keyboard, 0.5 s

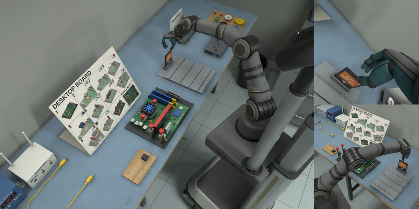R 60 1016 1163, 0 100 0, -86 0 51, 18, tips 13 24 104, 20 55 105, 5 55 105. Base. Camera 1157, 0 79 61, 100 0 0

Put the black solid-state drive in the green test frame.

> a1 f29 x9 thumb 0 4 1 index 0 -4 0 middle 0 -7 -1
